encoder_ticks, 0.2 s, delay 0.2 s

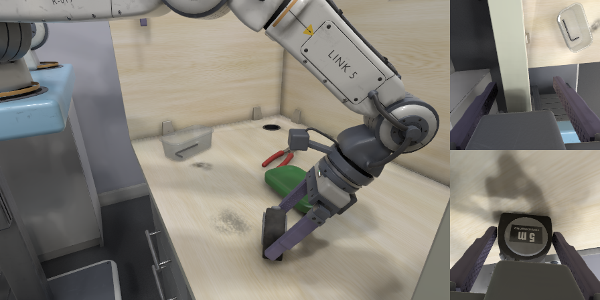R joints 35 76 55 2 83 2, 639 -422 32, -45 36 -82, -62 -79 0, 80. L joints 4 -4 117 0 67 -4, 574 204 363, 0 0 -100, 0 -100 0, 80. Torso joints 705. Camera 419 -707 340, 38 83 -41, 90 -43 -2
2442,2918,2675,2073,2997,2076,80,2091,2001,3375,2048,2816,2005,80,705

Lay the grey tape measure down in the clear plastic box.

2441,2918,2675,2072,2998,2074,61,2091,2001,3375,2048,2816,2005,80,705
